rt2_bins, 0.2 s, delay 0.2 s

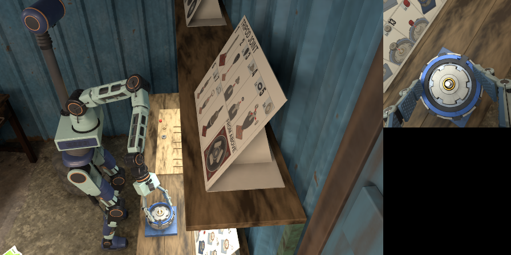R 386 -510 903, 30 -36 -88, -76 -65 0, 100. Base. Camera 434 -1378 2135, 9 75 -65, 99 -14 -2

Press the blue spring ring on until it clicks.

0 128 128 122 128 129 128 71 128 128 128
